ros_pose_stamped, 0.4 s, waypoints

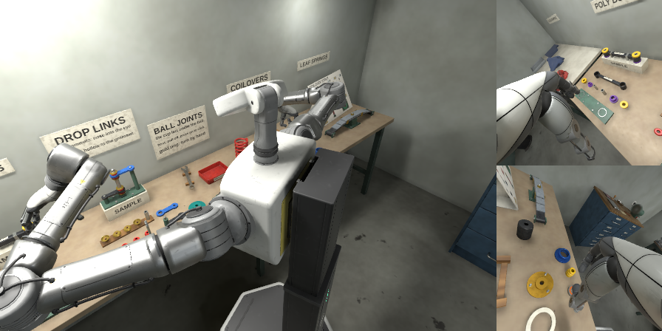R 282 -746 212, 0 0 -100, -88 -47 0, 14, tips 16 29 122, 18 72 124, 7 47 80, -11 43 71. L 588 343 369, 0 0 -100, -67 -74 0, 104, tips 9 10 133, 25 -112 135, 6 -113 135, -11 -113 131. Base. Camera -228 561 987, 42 -69 -60, -87 -49 -5
right_pose: {position: {x: 0.2825, y: -0.7458, z: 0.2122}, orientation: {x: 0.859, y: -0.513, z: 0.000, w: 0.000}}
right_gripper: {position: 0.0135}
right_thumb: {thumb_x: 0.0162, thumb_y: 0.0295, thumb_z: 0.1218}
right_index: {index_x: 0.0180, index_y: 0.0718, index_z: 0.1235}
right_middle: {middle_x: 0.0069, middle_y: 0.0466, middle_z: 0.0800}
right_ring: {ring_x: -0.0108, ring_y: 0.0434, ring_z: 0.0713}
left_pose: {position: {x: 0.5883, y: 0.3428, z: 0.3687}, orientation: {x: -0.933, y: 0.359, z: 0.002, w: 0.001}}
left_gripper: {position: 0.1037}
left_thumb: {thumb_x: 0.0088, thumb_y: 0.0099, thumb_z: 0.1331}
left_index: {index_x: 0.0249, index_y: -0.1124, index_z: 0.1349}
left_middle: {middle_x: 0.0065, middle_y: -0.1126, middle_z: 0.1353}
left_ring: {ring_x: -0.0113, ring_y: -0.1132, ring_z: 0.1313}
base: {forward: 0.0000, left: 0.0000, turn_left: 0.000}

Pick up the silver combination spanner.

right_pose: {position: {x: 0.2829, y: -0.7466, z: 0.2116}, orientation: {x: 0.859, y: -0.513, z: 0.000, w: -0.001}}
right_gripper: {position: 0.0133}
right_thumb: {thumb_x: 0.0158, thumb_y: 0.0291, thumb_z: 0.1218}
right_index: {index_x: 0.0181, index_y: 0.0711, index_z: 0.1233}
right_middle: {middle_x: 0.0069, middle_y: 0.0468, middle_z: 0.0796}
right_ring: {ring_x: -0.0108, ring_y: 0.0434, ring_z: 0.0708}
left_pose: {position: {x: 0.5886, y: 0.3424, z: 0.3687}, orientation: {x: -0.933, y: 0.359, z: 0.002, w: 0.001}}
base: {forward: 0.0209, left: 0.0471, turn_left: -0.001}
